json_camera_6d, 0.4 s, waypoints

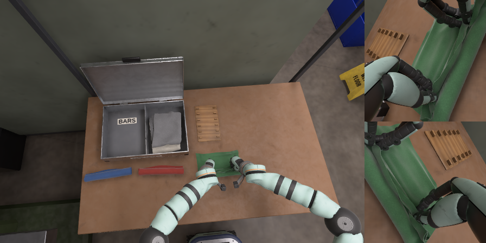R 249 221 1003, 7 52 85, -35 -79 51, 0, tips 14 36 105, 18 48 105, 2 40 105. L 122 235 998, -6 52 85, -28 81 -52, 0, tips 13 -34 105, 19 -45 106, 4 -45 106. Base. Camera 1891, 0 -35 -94
{"right": {"position": [0.249, 0.221, 1.003], "rotation": [-0.932, 0.340, -0.125, -0.355, -0.787, 0.505], "gripper": 0.000, "thumb": [0.014, 0.036, 0.105], "index": [0.018, 0.048, 0.105], "middle": [0.002, 0.040, 0.105]}, "left": {"position": [0.122, 0.235, 0.998], "rotation": [0.959, 0.269, -0.093, -0.277, 0.808, -0.519], "gripper": 0.000, "thumb": [0.013, -0.034, 0.105], "index": [0.019, -0.045, 0.106], "middle": [0.004, -0.045, 0.106]}, "base": [0.000, 0.000, 0.000]}

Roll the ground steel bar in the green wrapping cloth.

{"right": {"position": [0.250, 0.221, 1.008], "rotation": [-0.932, 0.340, -0.124, -0.356, -0.800, 0.482], "gripper": 0.000, "thumb": [0.014, 0.047, 0.101], "index": [0.017, 0.042, 0.103], "middle": [0.003, 0.036, 0.104]}, "left": {"position": [0.120, 0.235, 1.003], "rotation": [0.965, 0.247, -0.086, -0.257, 0.833, -0.490], "gripper": 0.000, "thumb": [0.014, -0.047, 0.100], "index": [0.017, -0.035, 0.102], "middle": [0.004, -0.039, 0.103]}, "base": [0.000, 0.000, 0.000]}
